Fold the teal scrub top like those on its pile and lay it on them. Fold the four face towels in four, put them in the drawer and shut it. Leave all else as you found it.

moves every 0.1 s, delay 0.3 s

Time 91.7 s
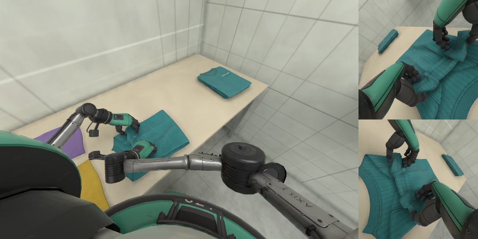C552 R456633296500600500526500597042t515518624i521575625m504575625r487574622l472576609e535578268 L431635329500600500407500463041t515482624i521425625m504426625r488425622l472424609e392585242 E514549

R500501500499497500500 L501500500498498503500
R500501500499496500500 L501500500498498505500
R500501499499495500500e505502499 L501500500497497506500
R500502499499494500500 L501500500497496507500
R500503499498494500500e506504498 L501500500497496508500
R499502500498493501500 L502501500496496508500
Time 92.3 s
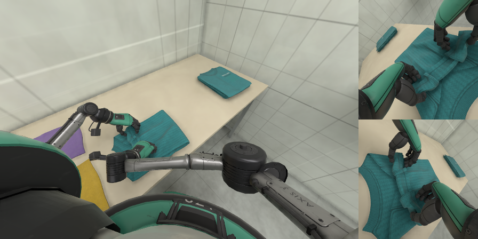C552 R456634296500600499521501598041t515519625i521574625m504575625r487575622l472577609e536578268 L431635329494600496409493460040t515481624i521425625m504425625r488425622l472423609e391584243 E514549

R499502500499493501500 L502501500496497508500
R500502500499494500500 L501500500497497507500
R500502499499495500500e504504498 L501500500498497506500
R498501499499495500500 L499500499498497505500
R497501497500494500500 L496500496
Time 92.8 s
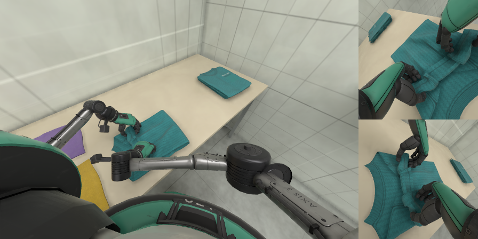C552 R456635296500600496510504599041t515519625i521574625m504574625r487575622l472577609e539579268 L431635329481598490413478455040t515481624i521425625m504425625r488425622l472423609e390583248 E514549

R496501496500492500500 L494500494
R495501495501491501500e504501500 L492500492500499500500
R495500495501490501500e504501500 L491500492
R494500494501489500500 L490500491500499500500
R493501494501488500500 L489500490500498500500
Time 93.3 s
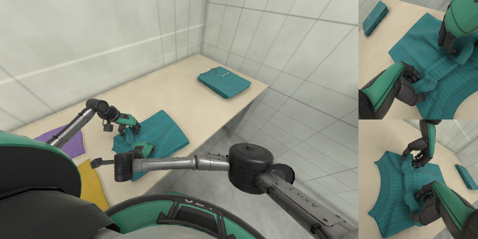C552 R454636295500600495497505600040t515519625i521574625m504574625r487575622l472577609e540579268 L429636327476596487416472453040t515481624i521425625m504425625r488425622l472423609e389582246 E514549

R493501494501487500500 L489501490
R493500494501487501500e505500500 L488501490499499500500
R492500493501487501500e505503498 L488500489499499500500
R492501493501486500500e503502499 L488500489500498500500
R491501492501486500500e502502499 L488500489
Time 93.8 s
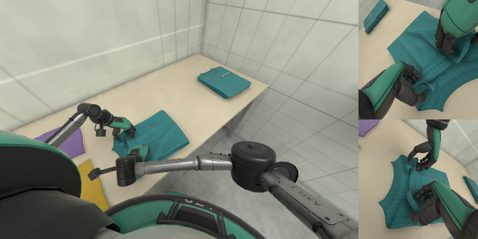C552 R451636292501600498475502597041t515519625i521574625m504575625r487575622l472577609e542578269 L423636322476596486418473451040t515481624i521425625m504425625r488425622l472423609e387580240 E514549

R489500491501487501500e500503498 L488500490500499500500
R488500490500488501500e498504496 L489500490500498500500
R487500490500488500500e497506495 L490500491
R487500491500489500500e496506494 L490500492
R489500492500490500500e496507494 L491500492499499501500
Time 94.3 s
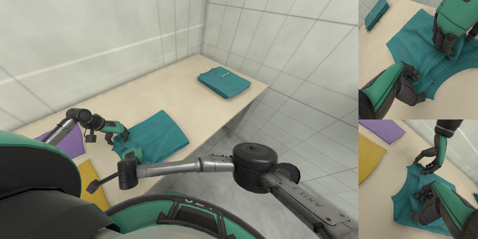C552 R446637288500600500452500588040t515519625i521574625m504575625r487575622l472577609e543580268 L416636316477596486419473448040t515481624i521425625m504425625r488425622l472423609e387579232 E514549

R490499493500491500500e497505495 L492500493
R492500493500493501500e497503496 L494500495500499500500
Re499501498 L497500497
R499500499500499500500
hold
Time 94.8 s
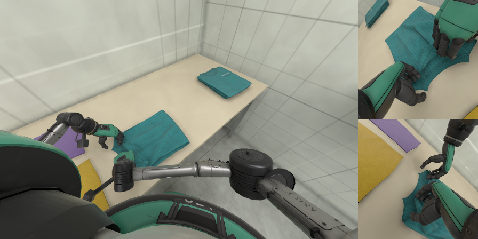C552 R439637283500600500436500577040t515519625i521574625m504574625r487575622l472577609e540582265 L411636312477596485420472447040t515481624i521425625m504425625r488425622l472423609e387578227 E514549

hold
R502490501500502500500e502502499 L500494501500501499500
R503480501500504500500e502501500 L500488500501502498500
R504475501500506500500e501498502 L499485500502502497500
R506475502500507500500 L499484500502502497500
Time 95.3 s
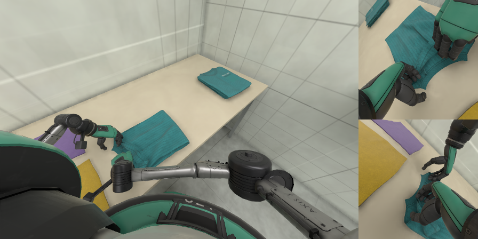C552 R439637283500600500435500576040t515519625i521574625m504574625r487575622l472577609e540583265 L411636311477596485420473446040t515481624i521425625m504425625r488425622l472423609e387578227 E514549

R509482504500509500500 L500483501502503496500
R512490507500511500500e504495505 L502484502502504496500
R514493509500513500500e504493507 L505487505502504496500
R515494509500513500500e504493506 L507489509502504495500
R515494508500513500500e504495505 L508490510502504495500
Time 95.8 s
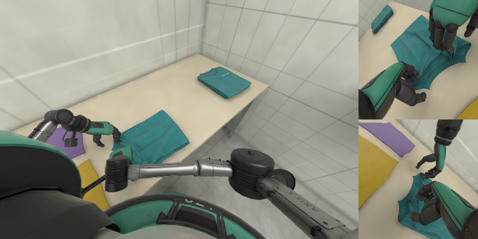C552 R442626284500600500446500584040t515519625i521574625m504574625r487575622l472577609e542581266 L411628312483598490416480449040t515481624i521425625m504425625r488425622l472423609e386577226 E514549

R514494508500513500500e503495504 L509490509503504495500
R513494507500512499500e502496503 L509491508503504496500
R512494506500511499500e501497503 L508492508502504496500
R510496505500510500500e501498502 L507493507501503496500
R509497505500508500500 L505494506501502497500
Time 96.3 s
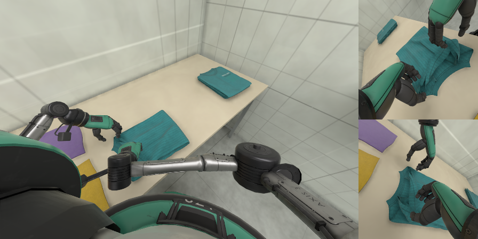C552 R450622289499600500468500595040t515519625i521574625m504574625r487575622l472577609e544579269 L415622317491599495411489455040t515481624i521425625m504425625r488425622l472423609e386578230 E514549

R505497503 L503496503
L502499500501501499500
hold
L500500500500500500500
hold
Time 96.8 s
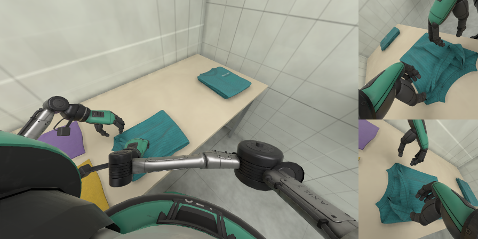C552 R454620291500600500481500598040t515519625i521574625m504574625r487575622l472577609e545578269 L418619320495600498409495459040t515481624i521425625m504425625r488425622l472423609e386578232 E514549

R501500501t500497500i500503500m500503500r500503500l500503500
R503503504500497500500t500493500i500508500m500507500r500508500l500507500
R505506507500494500500
R506509509500492500500m500504500
R507510511500490500500t500498500
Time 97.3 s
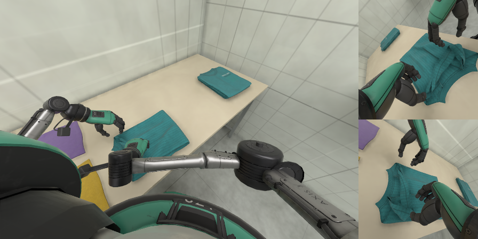C552 R455621292500600500479500598047t515516625i521578625m504578625r487578622l472581609e546578270 L419619320495600498409495459040t515481624i521425625m504425625r488425622l472423609e386578232 E514549

R508511512500489500500
R508511513500488500500
R509511513500488500500
R509512513500489500500
R508515511500490501500
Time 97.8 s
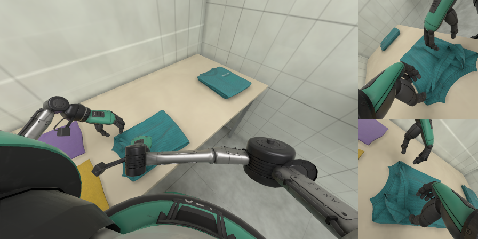C552 R458626297500600500463500593055t515512625i521582625m504582625r487582622l472584609e554576271 L419619320495600498409495459040t515481624i521425625m504425625r488425622l472423609e386578232 E514549

R506519508500490501500e511503497
R505521505500491500500
R504520503500493500500
R500512500
R495504495500499500500
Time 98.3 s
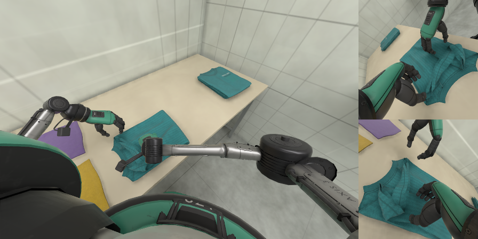C552 R462634303500600500445500583055t515512625i521582625m504582625r487582622l472584609e560575271 L419619320495600498409495459040t515481624i521425625m504425625r488425622l472423609e386579232 E514549

R491500493500499500500
R491499492
R490499492e492506496
R489499491500499500500e491510493
R488500490e491513491
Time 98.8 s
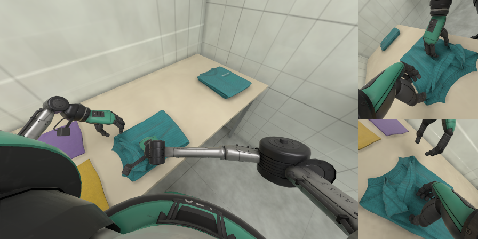C552 R460639301500600500440500580055t515512625i521582625m504582625r487582622l472584609e558576271 L419619320495600498409495459040t515481624i521425625m504425625r488425622l472423609e386578232 E514549

R488500490500499500500e490515489
R487499490e490516487
R487500489500499500500e489514487
R486500489500498501500
R487500489
